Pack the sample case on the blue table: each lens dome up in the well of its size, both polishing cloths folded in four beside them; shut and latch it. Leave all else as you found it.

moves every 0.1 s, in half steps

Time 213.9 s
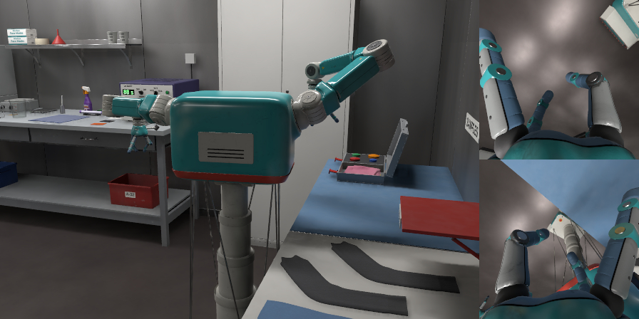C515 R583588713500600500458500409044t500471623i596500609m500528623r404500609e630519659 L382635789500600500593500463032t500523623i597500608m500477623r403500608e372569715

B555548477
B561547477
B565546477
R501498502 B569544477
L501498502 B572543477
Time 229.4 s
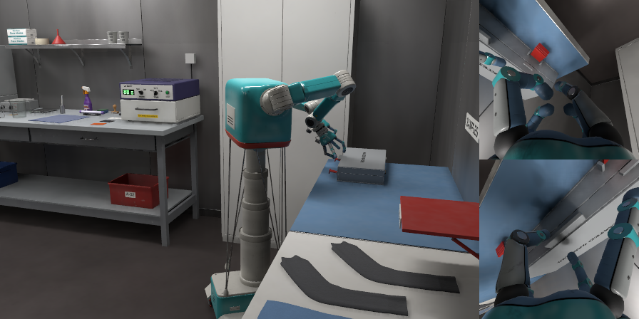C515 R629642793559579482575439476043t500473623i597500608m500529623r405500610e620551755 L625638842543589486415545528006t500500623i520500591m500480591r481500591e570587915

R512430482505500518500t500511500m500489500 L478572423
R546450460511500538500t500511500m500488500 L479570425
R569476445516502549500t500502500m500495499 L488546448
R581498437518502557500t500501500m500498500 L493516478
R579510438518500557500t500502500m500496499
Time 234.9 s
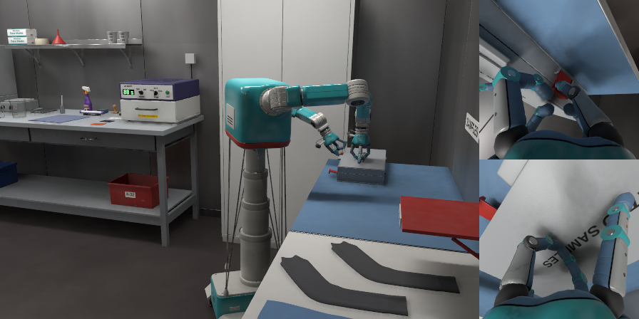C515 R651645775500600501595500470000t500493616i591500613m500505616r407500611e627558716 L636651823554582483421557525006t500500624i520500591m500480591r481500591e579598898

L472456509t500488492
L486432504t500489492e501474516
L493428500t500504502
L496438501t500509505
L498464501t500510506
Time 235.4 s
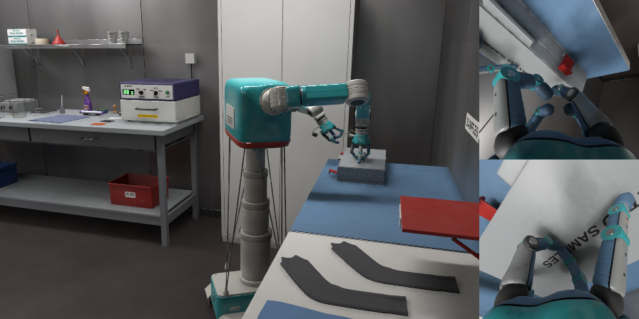C515 R651645775500600501595500470000t500493616i591500613m500505616r407500611e627558716 L632634824555582483422557525001t500495620i520500591m500480591r481500591e579591902

L503486501t500507504
hold
hold
L502500499
hold
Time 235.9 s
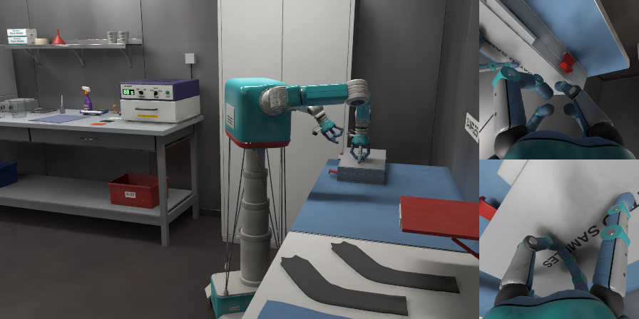C515 R651645775500600501595500470000t500493616i591500613m500505616r407500611e627558716 L632634824555582483422557525006t500500623i520500591m500480591r481500591e579590902

hold
hold
L502500499
hold
hold
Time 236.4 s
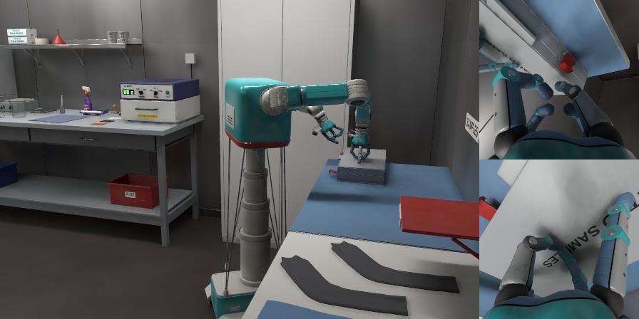C515 R651645775500600501595500470000t500493616i591500613m500505616r407500611e627558716 L632634824555582483422557525006t500500623i520500591m500480591r481500591e579590902

R501492494
R501464494
R499442498t500494504
R496434501m500504502r497500497
R496454501
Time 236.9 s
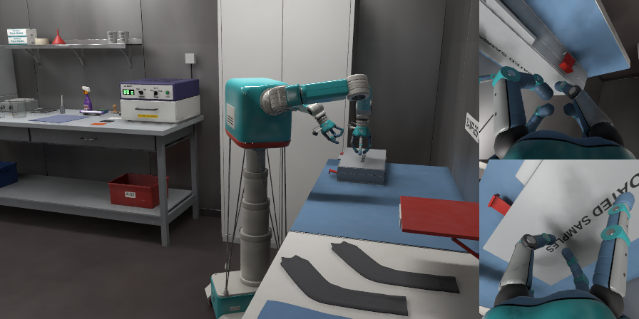C515 R651635774500600500595500470018t500484623i591500613m500515622r407500611e626552713 L632634824554582483422557525006t500500623i520500591m500480591r481500591e579590902

R499480498
Rr497500497
Rt500499500
hold
hold
hold
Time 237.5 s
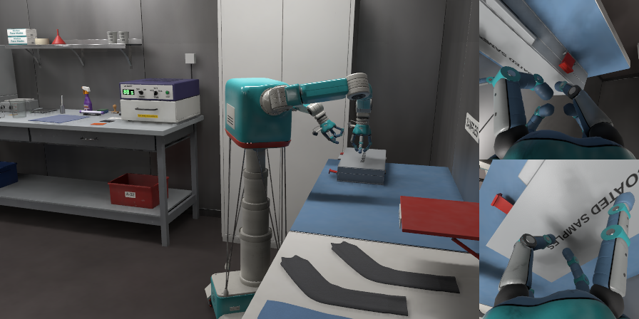C515 R652632774500600500595500470020t500483623i591500613m500517623r407500611e626551713 L632634824554582483422557525006t500500623i520500591m500480591r481500591e579590902

Rt500506500i497500503m500500502r506500505
Rt500520498i474500515m500498503r528500516
Rt500534492i444500519m500505507r552500521
Rt500535487i434500515m500501505r563500516
Rt500523489i453500507
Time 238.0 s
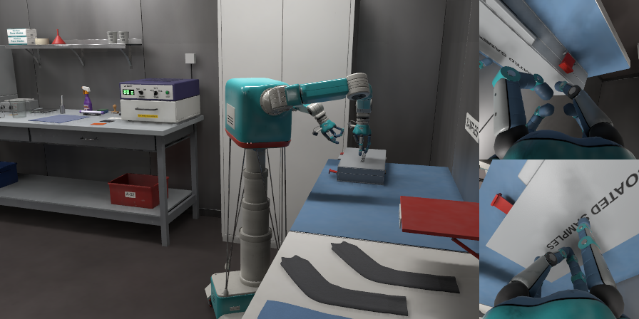C515 R652632774500600500595500470000t500516616i537500633m500521630r456500632e626551713 L632634824554582483422557525006t500500623i520500591m500480591r481500591e579590902

Rt500510493m500495500r529500501
Rt500504497i492500499m500498500r513500499
Rt500501499i488500495m500493497r510500497
Rt500497502i493500488m500491487r511500487
Rt500487506i496500472m500492472r509500472
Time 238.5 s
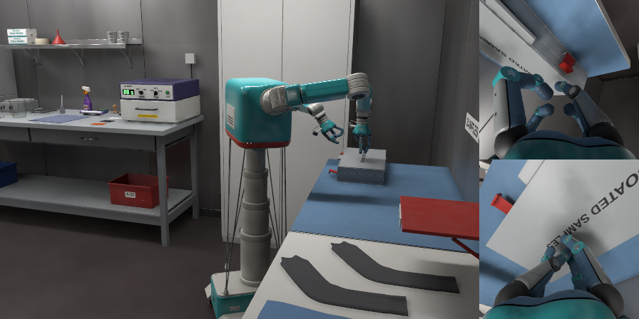C515 R652633774500600500595500470000t500517616i512500628m500520629r482500629e626551713 L632634824554582483422557525006t500500623i520500591m500480591r481500591e579590902

Rt500484507i507500465m500499464r500500464
Rt500486507i510500472m500496470r493500471
Rt500490505m500495478
Rt500495502i503500494m500503494r497500494
Ri502500498m500502497r498500498
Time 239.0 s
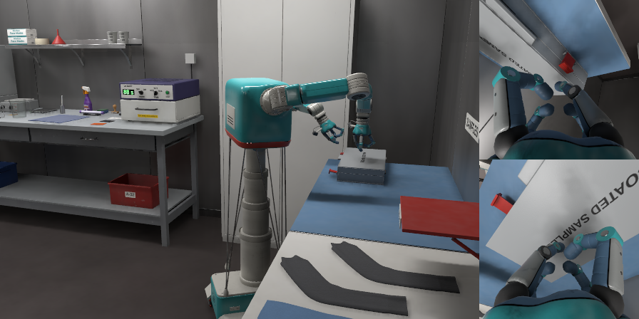C515 R652633774500600500595500470003t500502622i518500592m500518594r482500592e626551713 L632634824554582483422557525006t500500623i520500591m500480591r481500591e579590902

R490498499499500498500m500502497e498492501 L503498493
R451498499498498489500e494474499 L530498466503500508500
R408496498497494481500 L560498434505500518500
R390496496496492479500 L573498418506500520500
R388498497495494477500 L573498418506500520500
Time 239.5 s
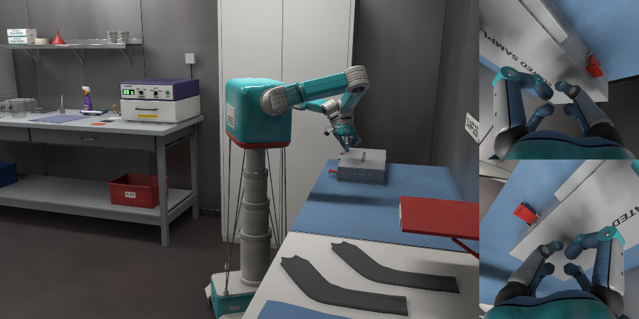C515 R633632774514599498596486475006t500500623i519500591m500519591r481500591e624544713 L645635810544589486415546527006t500500623i520500591m500480591r481500591e589587886

R392500499495494477500 L570500425506500520500
R398504498496494479500 L568500429505500518500
R405524491493494478500 L549510446503500512500
R412548486492494477500 L528526470502500506500
R428572485493494476500 L512536492
